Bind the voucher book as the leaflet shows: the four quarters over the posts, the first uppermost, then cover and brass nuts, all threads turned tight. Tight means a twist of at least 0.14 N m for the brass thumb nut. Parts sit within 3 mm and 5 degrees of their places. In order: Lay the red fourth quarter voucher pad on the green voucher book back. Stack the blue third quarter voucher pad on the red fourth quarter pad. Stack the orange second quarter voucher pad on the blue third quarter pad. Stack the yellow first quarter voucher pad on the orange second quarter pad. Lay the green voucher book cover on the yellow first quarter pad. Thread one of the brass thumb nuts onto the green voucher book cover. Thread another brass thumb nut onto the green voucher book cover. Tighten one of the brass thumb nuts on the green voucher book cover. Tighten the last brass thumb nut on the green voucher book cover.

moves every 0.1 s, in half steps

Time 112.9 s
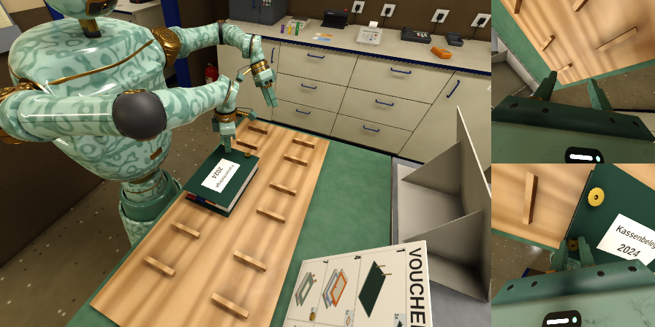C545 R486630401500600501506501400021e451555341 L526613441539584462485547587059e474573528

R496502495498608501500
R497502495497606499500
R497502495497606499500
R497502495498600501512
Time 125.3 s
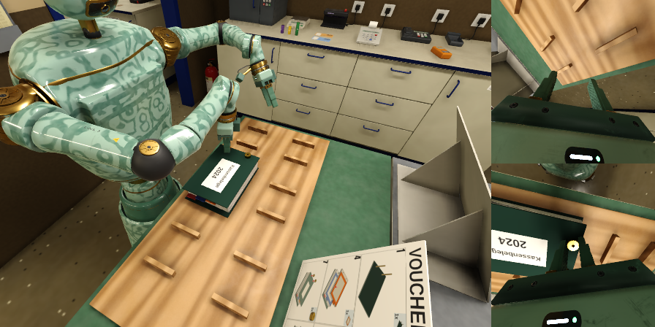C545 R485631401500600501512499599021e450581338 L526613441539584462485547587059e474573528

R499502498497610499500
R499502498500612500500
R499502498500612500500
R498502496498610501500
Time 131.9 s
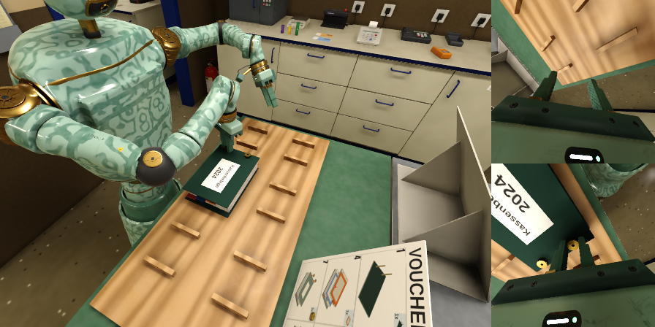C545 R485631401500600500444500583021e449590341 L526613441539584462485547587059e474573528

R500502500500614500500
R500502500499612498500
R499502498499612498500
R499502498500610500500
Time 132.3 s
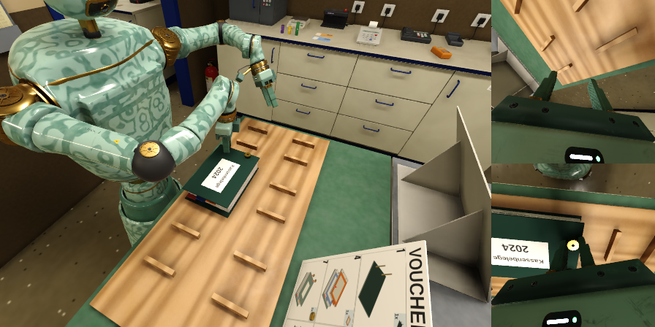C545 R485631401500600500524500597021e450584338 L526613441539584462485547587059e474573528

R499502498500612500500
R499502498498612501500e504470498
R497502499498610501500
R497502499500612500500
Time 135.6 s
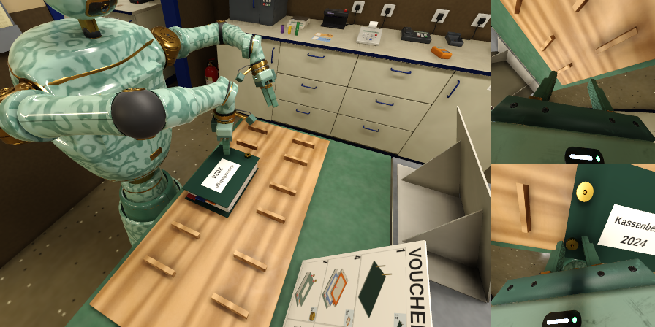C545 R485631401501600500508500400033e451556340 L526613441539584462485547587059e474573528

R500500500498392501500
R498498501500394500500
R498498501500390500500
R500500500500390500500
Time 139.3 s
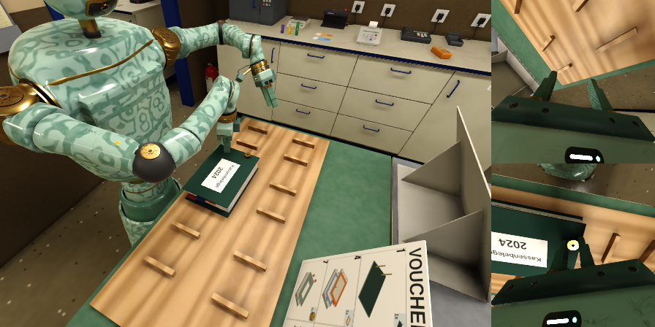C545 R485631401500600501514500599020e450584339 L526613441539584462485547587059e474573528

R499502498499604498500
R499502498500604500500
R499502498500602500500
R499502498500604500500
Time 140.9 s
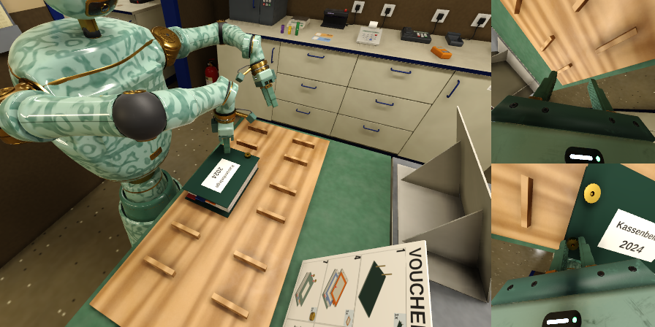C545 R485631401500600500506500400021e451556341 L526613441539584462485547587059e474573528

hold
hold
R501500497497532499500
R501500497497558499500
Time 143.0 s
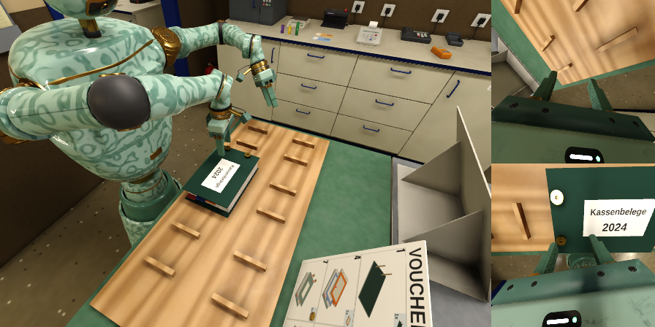C545 R483623393506600499475501403060e446545333 L526613441538584462485547587059e474573528

R473480391498500481500
R472486385498500481500
R471488383497500479500e426498391
R470490386497500479500e418504397
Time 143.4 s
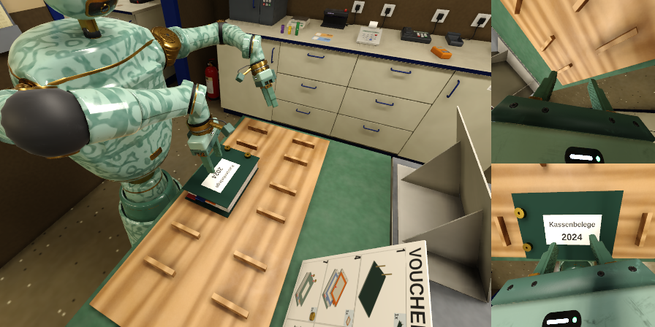C545 R478619369521598498476503403060e433541311 L526613441538584462485547587059e474573528

R471490383497500479500e407510402
R472488385497500479500
R469488384497500479500
R472488385498500481500
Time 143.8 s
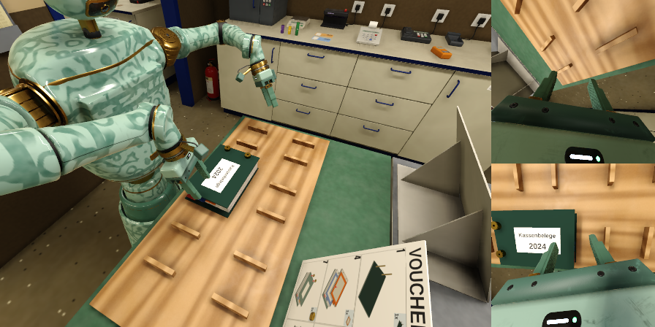C545 R471617344536593497477506403060e410545290 L526613441538584462486547587059e474573528

R472488385498500481500
R471488388496502482500
R472488394496502482500
R478490411497500484500
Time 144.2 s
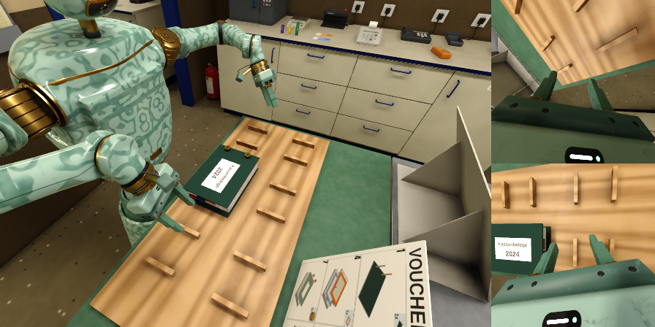C545 R465614319549587495477507403060e381555279 L526613441538584462486547587059e474573528

R486494438497500488500
R493496466
R498498486499502498500
hold
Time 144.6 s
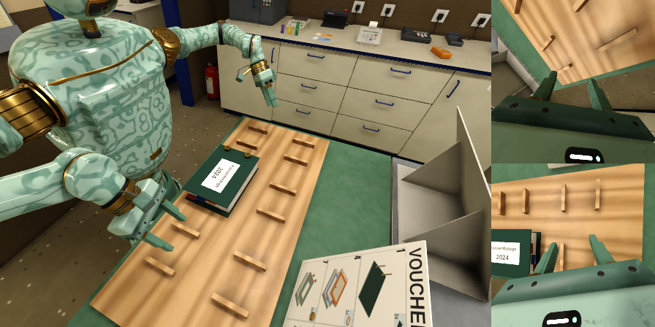C545 R463613310554584494478507403060e371559279 L526613441539584462485547587059e474573528

hold
hold
hold
hold
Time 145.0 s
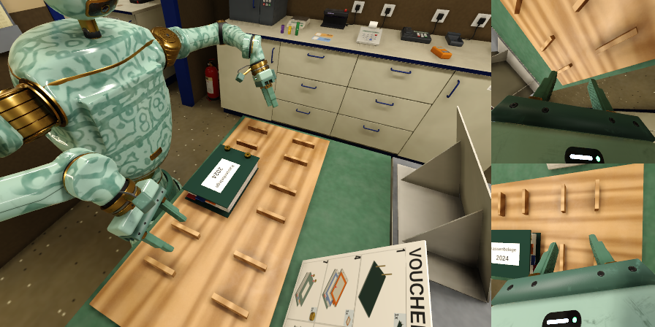C545 R463613310554584494477507403060e371559279 L526613441539584462485547587059e474573528

hold
hold
hold
hold
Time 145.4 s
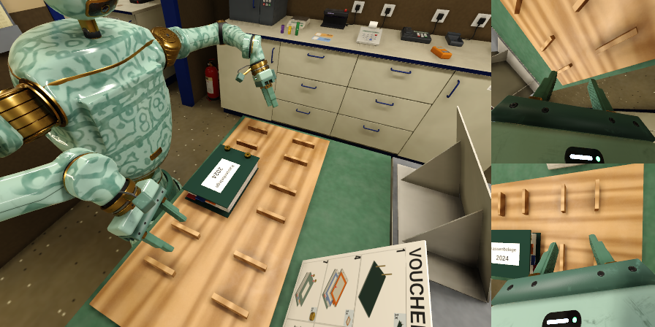C545 R463613310554584494477507403060e371559279 L526613441539584462485547587059e474573528

done
